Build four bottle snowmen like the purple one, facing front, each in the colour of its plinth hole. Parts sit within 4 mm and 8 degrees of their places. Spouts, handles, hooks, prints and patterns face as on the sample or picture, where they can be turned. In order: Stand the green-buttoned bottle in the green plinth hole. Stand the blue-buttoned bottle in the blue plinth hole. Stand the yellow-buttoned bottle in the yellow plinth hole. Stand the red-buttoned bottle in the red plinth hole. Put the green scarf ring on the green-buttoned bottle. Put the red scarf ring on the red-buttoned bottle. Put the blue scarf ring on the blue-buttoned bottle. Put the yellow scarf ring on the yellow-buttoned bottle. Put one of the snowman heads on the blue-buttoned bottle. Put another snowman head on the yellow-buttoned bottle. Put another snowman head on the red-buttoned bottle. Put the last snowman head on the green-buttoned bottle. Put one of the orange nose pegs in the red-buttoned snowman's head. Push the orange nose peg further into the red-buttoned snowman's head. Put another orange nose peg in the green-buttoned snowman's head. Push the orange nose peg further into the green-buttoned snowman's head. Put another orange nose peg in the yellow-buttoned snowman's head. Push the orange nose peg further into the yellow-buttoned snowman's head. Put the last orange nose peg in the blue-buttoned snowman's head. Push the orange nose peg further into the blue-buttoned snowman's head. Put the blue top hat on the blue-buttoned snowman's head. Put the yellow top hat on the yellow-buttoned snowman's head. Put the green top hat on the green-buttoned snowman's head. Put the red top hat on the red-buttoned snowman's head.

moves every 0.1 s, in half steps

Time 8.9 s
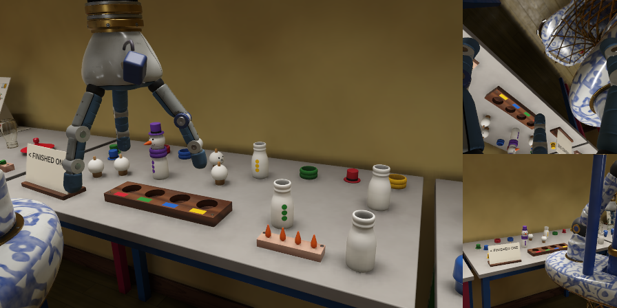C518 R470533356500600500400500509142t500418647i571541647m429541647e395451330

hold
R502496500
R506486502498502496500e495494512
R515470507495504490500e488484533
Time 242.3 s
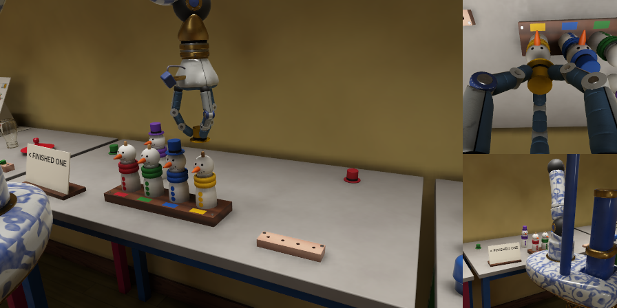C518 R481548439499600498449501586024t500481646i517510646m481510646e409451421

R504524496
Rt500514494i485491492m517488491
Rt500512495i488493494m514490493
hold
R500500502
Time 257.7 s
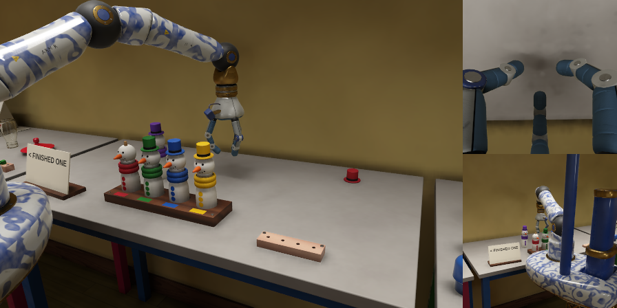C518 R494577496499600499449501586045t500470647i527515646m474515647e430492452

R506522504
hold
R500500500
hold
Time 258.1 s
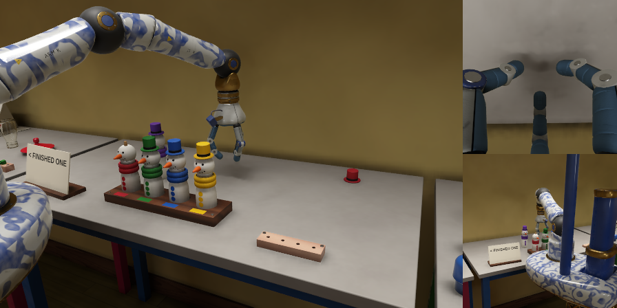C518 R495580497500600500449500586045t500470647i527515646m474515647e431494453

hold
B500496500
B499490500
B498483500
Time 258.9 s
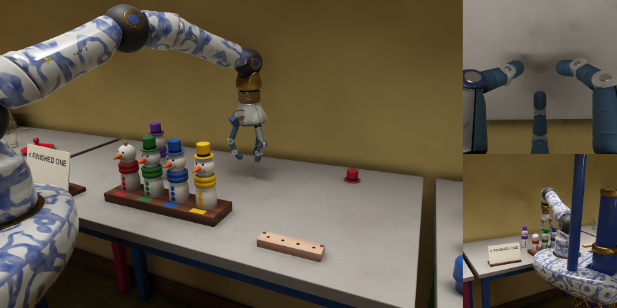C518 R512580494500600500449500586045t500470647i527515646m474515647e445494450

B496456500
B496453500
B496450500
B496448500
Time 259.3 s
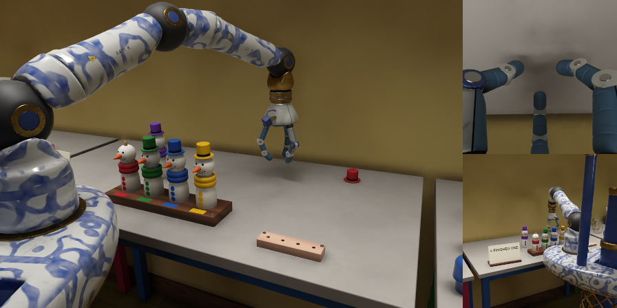C518 R533580490500600500449500586045t500470647i527515646m474515647e466494446

B495447500
B495448500
B496450500
B496453500
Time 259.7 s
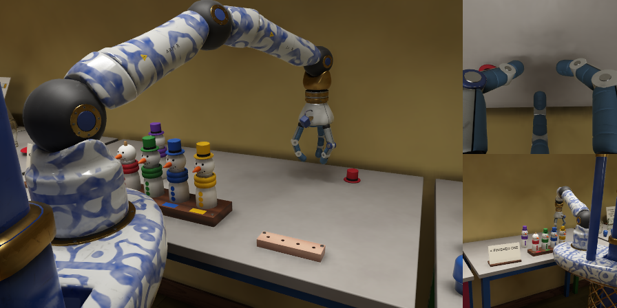C518 R555580485500600500449500586045t500470647i527515646m474515647e488494442

B496456500
B496460500
B497465500
B498471500
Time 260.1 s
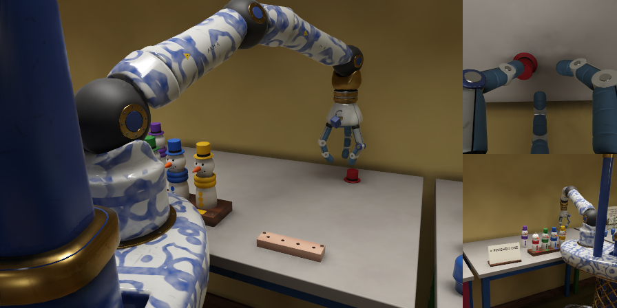C518 R572580482500600500449500586045t500470647i527515646m474515647e506494439

B498477500
B499483500
B499491500
hold
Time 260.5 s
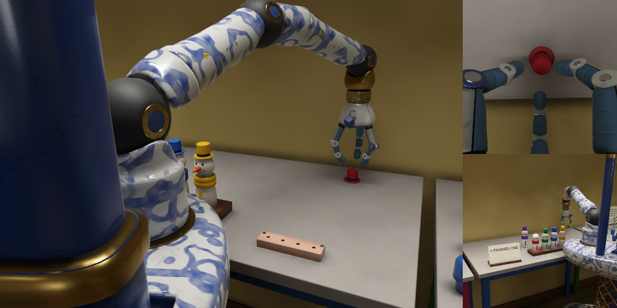C518 R578580481500600500449500586045t500470647i527515646m474515647e514494437

hold
hold
hold
hold
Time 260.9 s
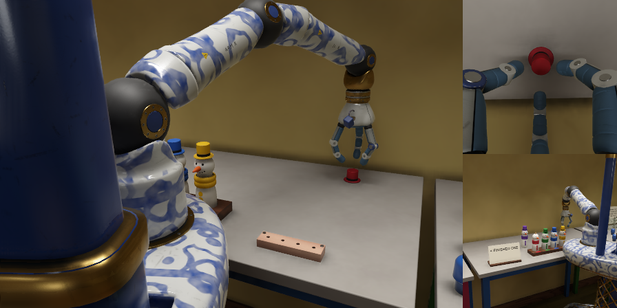C518 R578580481500600500449500586045t500470647i527515646m474515647e513494437

R498516500
R498532500
R500538500
R500536500
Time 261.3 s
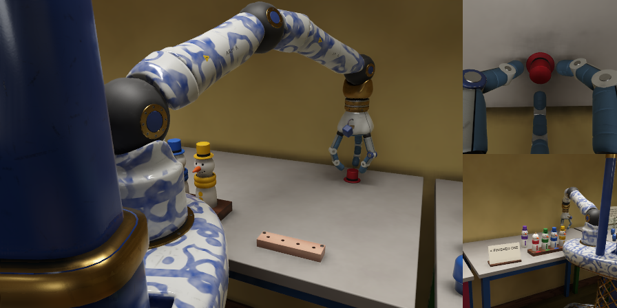C518 R577586481500600499449500586045t500470647i527515646m474515647e514496438

R500530500
R500522500
R500512498
R500504500
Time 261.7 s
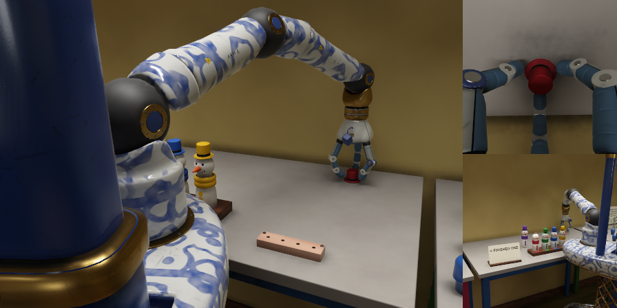C518 R578590481500600500449500586045t500470647i527515646m474515647e515499438

hold
hold
R500500500502500500500t500503500i498499500m503498500
R498500502t500505500i496498500m505497500
Rt500505500
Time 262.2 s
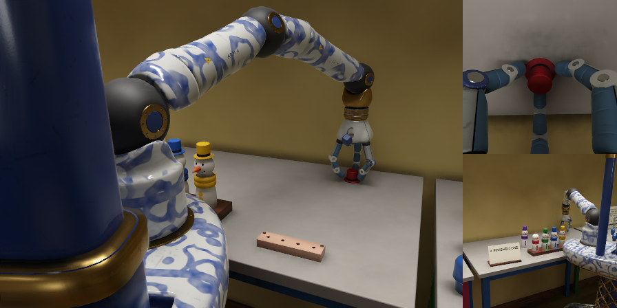C518 R577590481500600500449500586039t500473647i525514646m477513647e515498438

Rt500505500i496498500m505497500
Rt500505500i496498500m505497500
Rt500505500i496498500m505497500
Rt500505500i496498500m505497500
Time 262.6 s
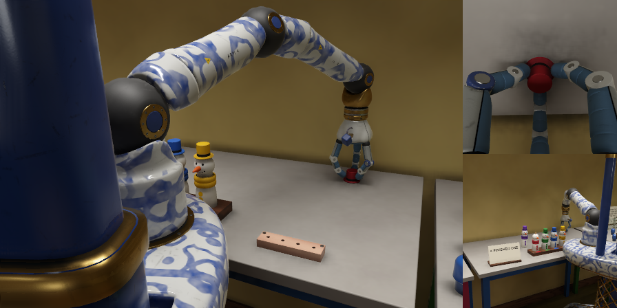C518 R577590481500600500449500586028t500479647i520512646m482511647e515498438

Rt500500499i496498500m500500499
R500494500t500499499i496498500
R500486500t500506498i496498498m507495497
R500480500t500513496i490494495m515491494
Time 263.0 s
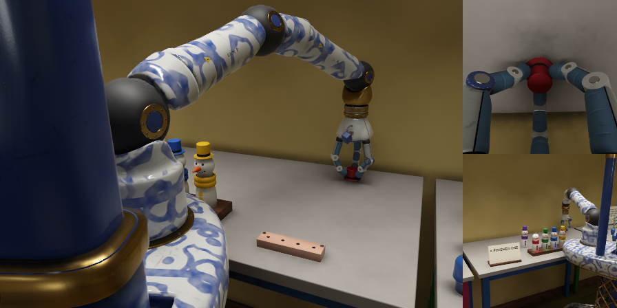C518 R577589481500600500449500586026t500479647i518511646m482510647e515498438

R500478500t500514495i487492493m517490492
R500484500
hold
hold
hold
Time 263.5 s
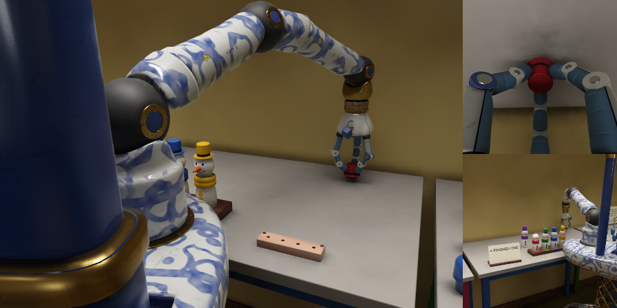C518 R577586481500600500449500586024t500480647i518511646m483511647e514496438

R488478501
R472456502
R442446502
R418446504
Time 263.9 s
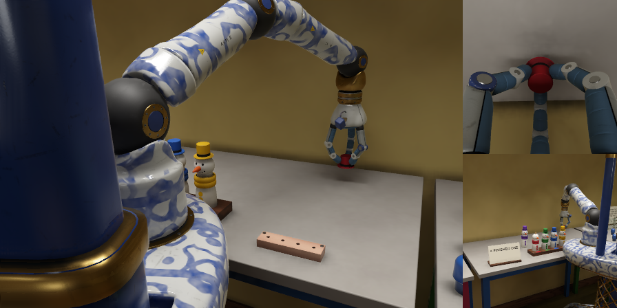C518 R571579482500600501449499586024t500480647i518511646m484511647e508487437

R402450503t500514494i485491492m516488491
R396456501t500515493i483490490m518487490e419430491
R392460499t500517492i481489489m520486488
R390462499
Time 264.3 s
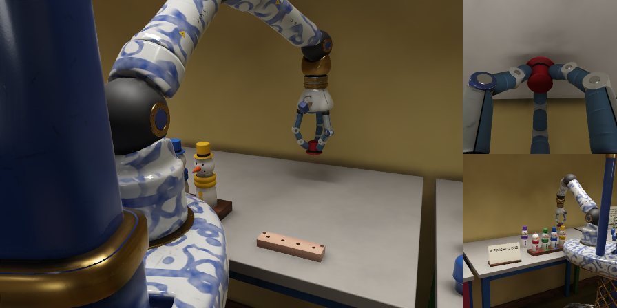C518 R548569482501600501449500586024t500481647i518510646m483510647e491471435

R390464497
R389468495
R389468495
R389470493
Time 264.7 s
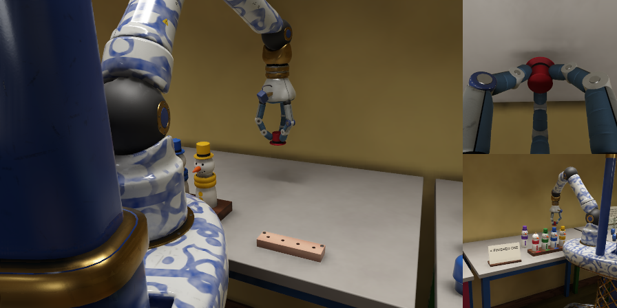C518 R524561482501600501449500586024t500481647i518510646m484510647e476459428

R389470491
R389472489e447468457
R391472487e451472457
R391472485498500502500
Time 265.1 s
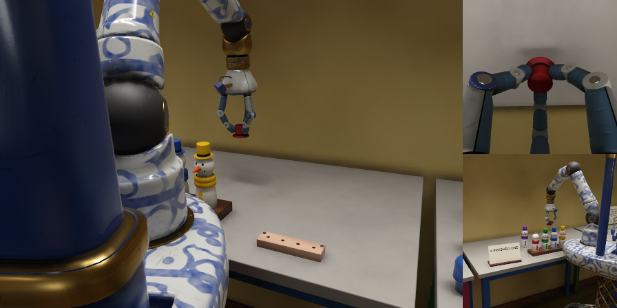C518 R500555479501600500448500586024t500481647i518510646m484510647e465452418

R391474483
R391474483
R391474483
R390476481
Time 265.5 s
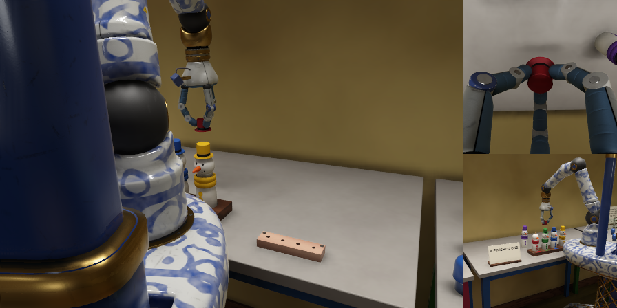C518 R476549476501600500449500586024t500481647i518510646m484510647e458447407

R390480477498500502500
R390480477
R390484475
R392488473
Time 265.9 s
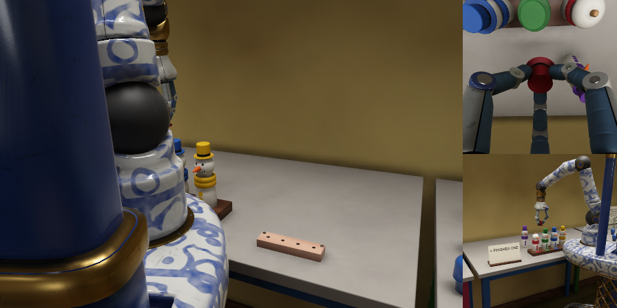C518 R451545471500600499449501586024t500481647i518510646m484510647e455444399

R402498475
R416508480
R443520486
R469526492t500514493i485490491m516488490
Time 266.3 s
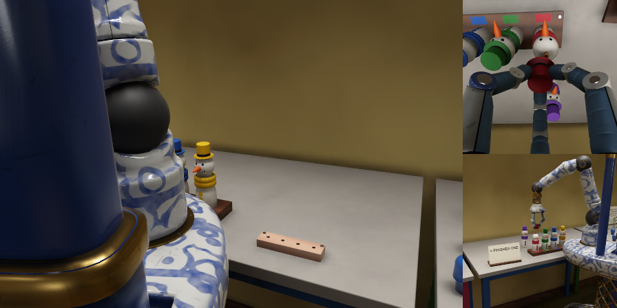C518 R433547466500600499449501586024t500481647i518510646m484510647e452445398

R490518497t500513494i487491493m514489492
R498506500500500502500t500512495m514490493
Ri488492494
R502500500500500502500
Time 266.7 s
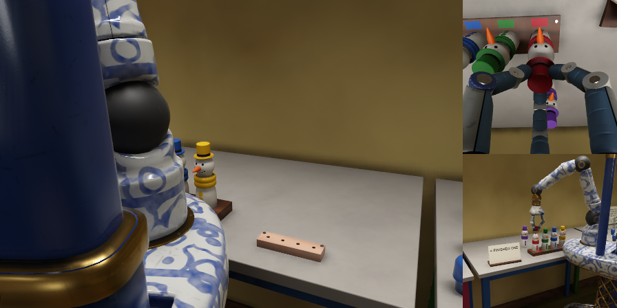C518 R432549466499600499449500586024t500480647i518510646m483510647e451445399

hold
hold
R498502498500500498500
R494506496500500496500
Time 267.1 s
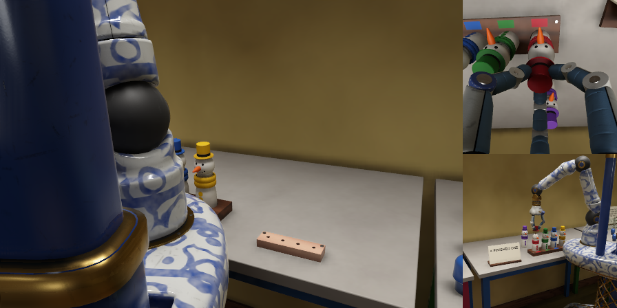C518 R432550465499600499449501586024t500480647i518510646m483510647e451445399

R494510496
R496512498502500498500
R500512500
R500512500
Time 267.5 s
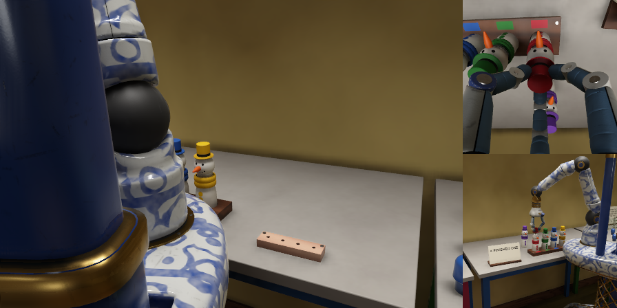C518 R431552465501600500449501586024t500480647i518510646m483510647e449445400

R500512500
R500512498
R502510496
R502506496
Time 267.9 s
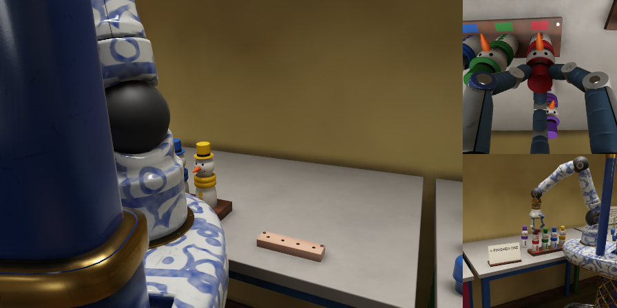C518 R431555465501600500449501586024t500480647i518510646m483510647e449446401

R500504498
R500504498
hold
hold
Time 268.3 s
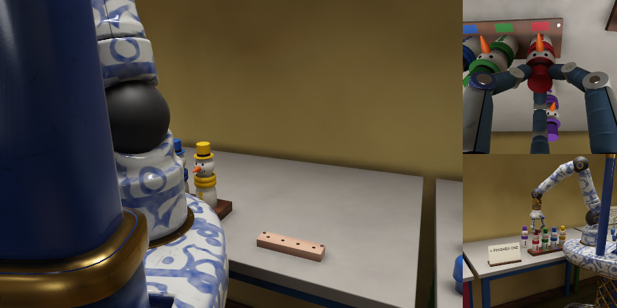C518 R431556464501600500449501586026t500479647i519511646m483510647e449446401

Rt500510496i491494495m510492495
Rt500503499i497498499m504497499
Rt500499500i501500500m499500500
Rt500499500i501500500m499501500
Rt500498500i501501500m499501500
R500496500t500498500i502501500m498501500
R500478500t500494500i505503500m494503500
R498454498t500490499i510506500m490505499
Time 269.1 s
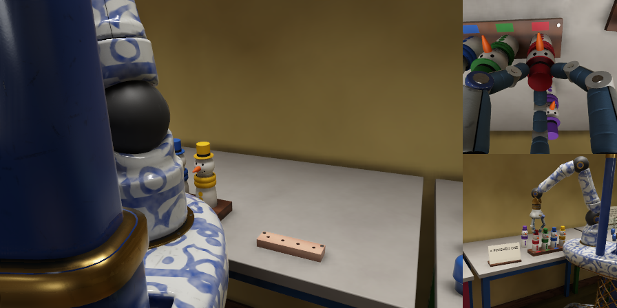C518 R431554464501600500449501586033t500476647i521512646m480512647e449445400

R493432486t500486499i513508500m487507499
R486418473t500484499i515509500m485508499
R477418453t500485500i514508500m486508500
R468426438i509505500
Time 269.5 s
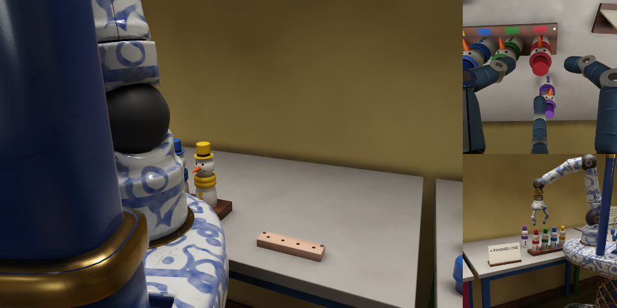C518 R428537458501600500449500586070t500457646i537522646m464521647e456442389

R463436428i504502500
R463444424t500498500
R463458428
R468472436
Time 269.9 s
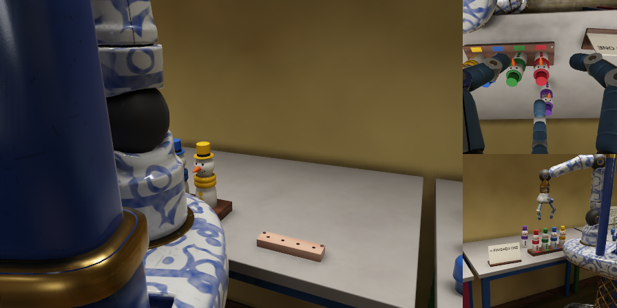C518 R420525443501600501449500586079t500452646i541524646m459524647e464441378

R477494453
R486512471
R491512489
hold
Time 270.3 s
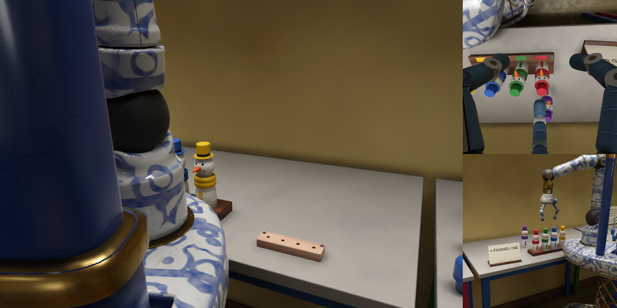C518 R416525436502600500449501586079t500452646i541524646m459524647e466441376

R500500500
hold
hold
hold
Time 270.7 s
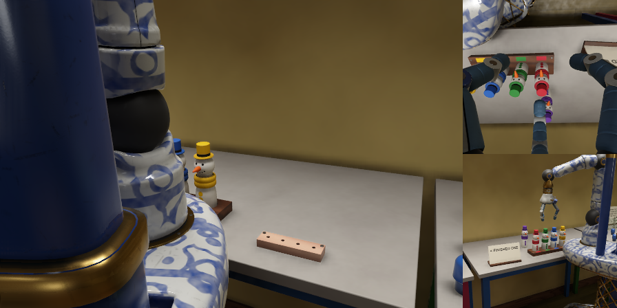C518 R416525435502600500449501586079t500452646i541524646m459524647e466441376

hold
hold
hold
hold
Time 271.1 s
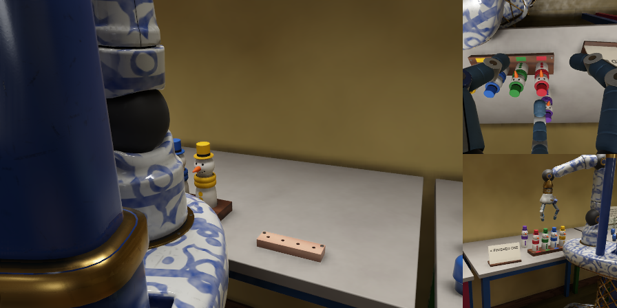C518 R416525435501600500449501586079t500452646i541524646m459524647e466441376

done
